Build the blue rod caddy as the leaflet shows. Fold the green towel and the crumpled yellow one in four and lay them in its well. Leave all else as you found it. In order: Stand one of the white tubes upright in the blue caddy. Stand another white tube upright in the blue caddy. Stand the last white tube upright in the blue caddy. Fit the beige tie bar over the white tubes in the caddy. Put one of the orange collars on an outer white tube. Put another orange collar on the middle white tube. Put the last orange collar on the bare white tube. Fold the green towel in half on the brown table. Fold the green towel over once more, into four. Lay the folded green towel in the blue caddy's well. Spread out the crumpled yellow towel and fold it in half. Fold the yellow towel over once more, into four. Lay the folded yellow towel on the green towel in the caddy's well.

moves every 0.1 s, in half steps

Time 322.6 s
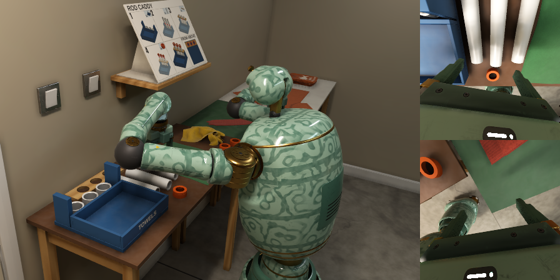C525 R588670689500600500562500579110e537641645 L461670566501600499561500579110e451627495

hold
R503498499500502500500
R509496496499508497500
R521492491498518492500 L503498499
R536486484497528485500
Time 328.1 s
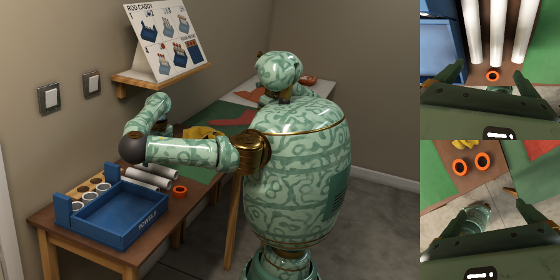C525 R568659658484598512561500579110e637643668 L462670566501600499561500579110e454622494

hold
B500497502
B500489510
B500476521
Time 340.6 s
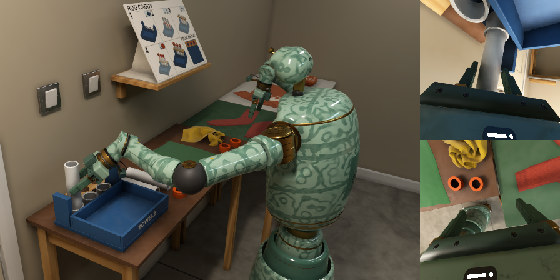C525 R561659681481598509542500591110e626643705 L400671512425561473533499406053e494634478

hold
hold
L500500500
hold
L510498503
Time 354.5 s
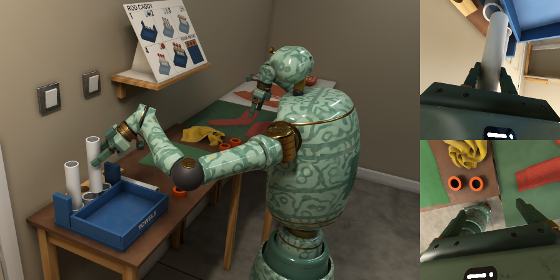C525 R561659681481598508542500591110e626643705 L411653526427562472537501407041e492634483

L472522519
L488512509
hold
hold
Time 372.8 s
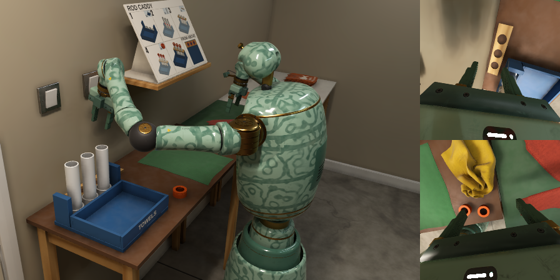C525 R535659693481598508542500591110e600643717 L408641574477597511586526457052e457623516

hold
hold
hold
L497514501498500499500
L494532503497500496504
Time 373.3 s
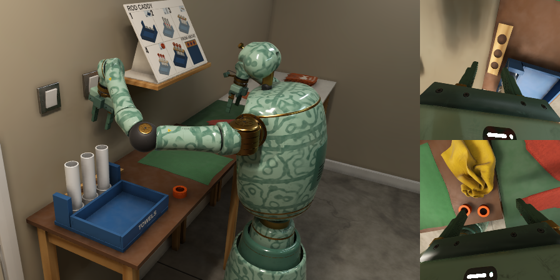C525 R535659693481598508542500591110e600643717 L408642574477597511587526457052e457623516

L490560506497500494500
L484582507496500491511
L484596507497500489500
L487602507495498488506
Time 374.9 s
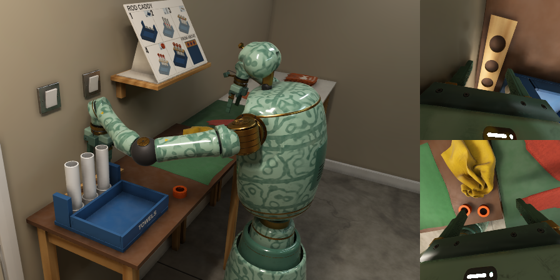C525 R535659693481598508542500591110e600643717 L404681577492600504590509456073e457638522

Le495454488
Le496452491
Le498454495
Le499458497
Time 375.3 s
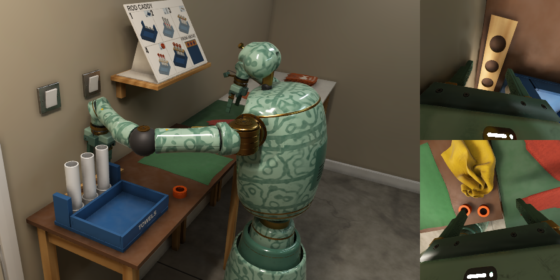C525 R535659693481598508542500591110e600643717 L404681577492600504590509456073e456628520

Le500456500
Le501456503
Le502454505
Le502456508
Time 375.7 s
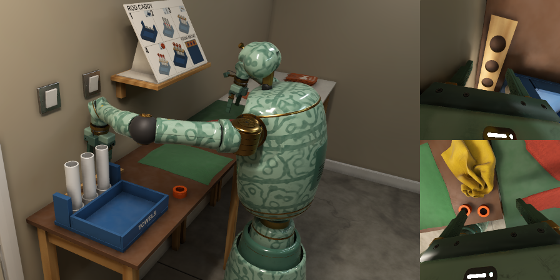C525 R535659693481598508542500591110e600643717 L404681577492600504590509456073e457619521

Le503458511
hold
hold
hold
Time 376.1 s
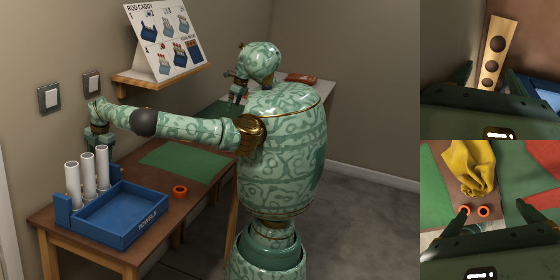C525 R535659693481598508542500591110e600643717 L404681577492600504590509456073e457613522

L502512496499500497500
L505524496
L505540496497500496500e499512506
L504550493497500496500
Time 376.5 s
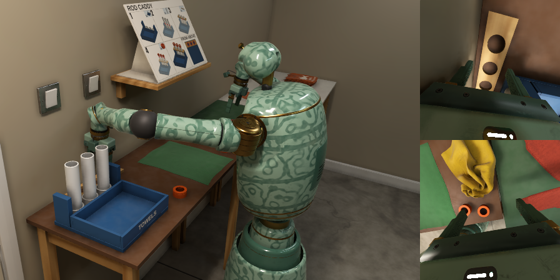C525 R535659693481598508542500591110e600643717 L405688576495600503590506456073e457615523

L503550495
L502542496
L502536496
L501532498500500500500
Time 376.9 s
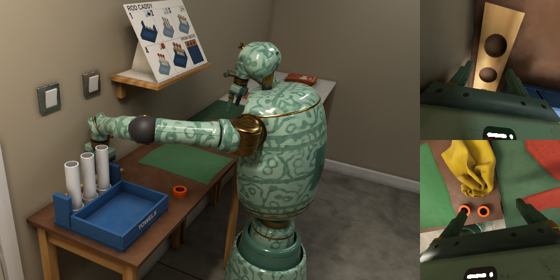C525 R535659693481598508542500591110e600643717 L405697575495600502590505456073e456620523

L503524499
L502514501
L500506500500500500500
hold
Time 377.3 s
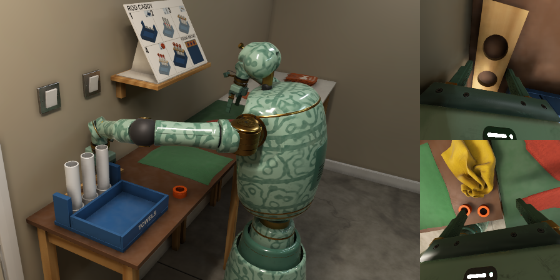C525 R535659693481598508542500591110e600643717 L405701575496600502590505456073e456623524

hold
hold
L501498498500500500460
L501498498500500500460
L500498500500500500460
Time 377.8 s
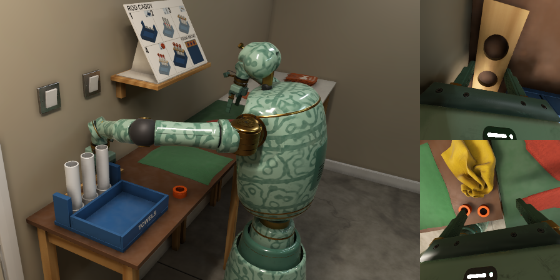C525 R535659693481598508542500591110e600643717 L405700575496600502590505456064e456623524

L500498500500500500490
L502498501500500500490
L503498499500500500490
L503492499
L504478497
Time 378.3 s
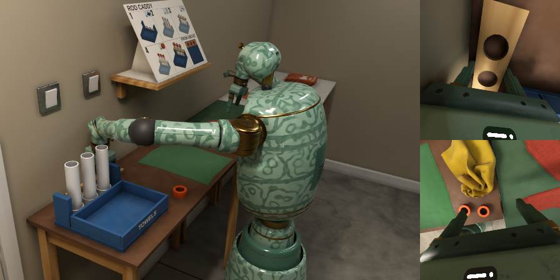C525 R535659693481598508542500591110e600643717 L405699575496600502590505456064e456622524

L506458494501500503500
L508436486503500504500
L499424477503500506500e512456461
L483422468507500513500e516456454
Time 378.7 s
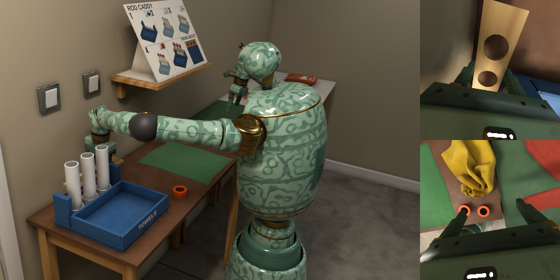C525 R535659693481598508542500591110e600643717 L405686571491599505590510457064e457615518

L471420461508500518500e516468450
L465422456508500518500e518476451
L466420454506500515500
L474420452504500509500
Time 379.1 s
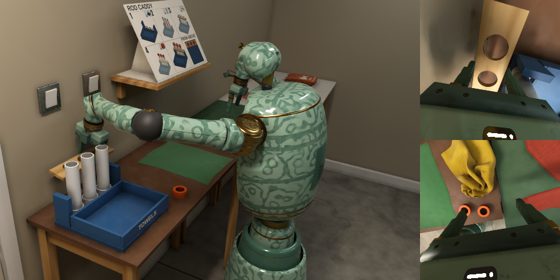C525 R535659693481598508542500591110e600643717 L398669562479597510587523457064e461609507

L482422445
L487424440
L492430436497500496500
L496438429494500490500
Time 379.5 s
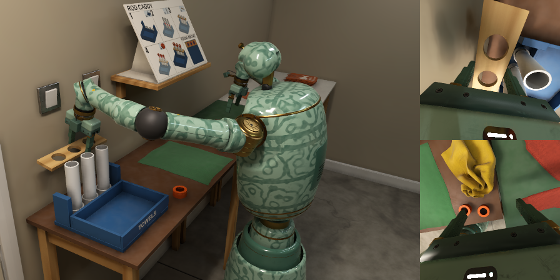C525 R535659693481598508542500591110e600643717 L395653548480598510588522457064e465605501

L498444424491500484500
L502452421490500481500
L504462431492500482500
L502474451492500486500
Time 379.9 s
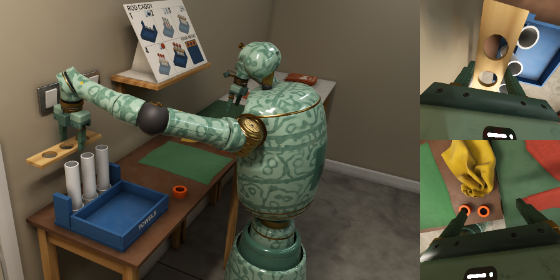C525 R535659693481598508542500591110e600643717 L396643533493600504590508456064e465602503

L501484473495500493500
hold
L502498496
hold
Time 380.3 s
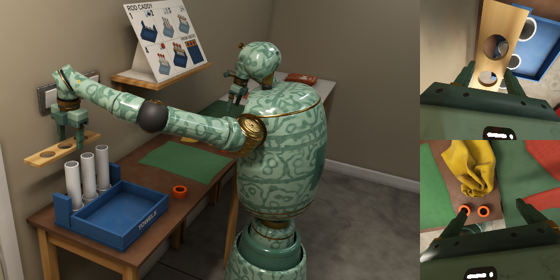C525 R535659693481598508542500591110e600643717 L396642531495600503590505456064e465601504

hold
hold
L512500502e505490491
L525502505
L545504509500498500500
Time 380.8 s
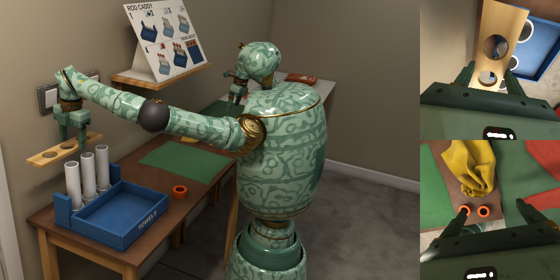C525 R535659693481598508542500591110e600643717 L398643531495600503590505456064e467600502

L560508512
L558512511
L548516508
L529516505
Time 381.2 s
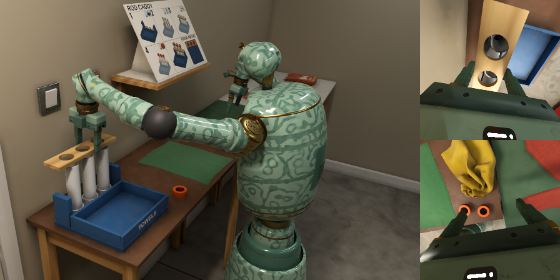C525 R535659693481598508542500591110e600643717 L409645534495600502590506457064e472601492

L514512503
hold
L503500499
hold
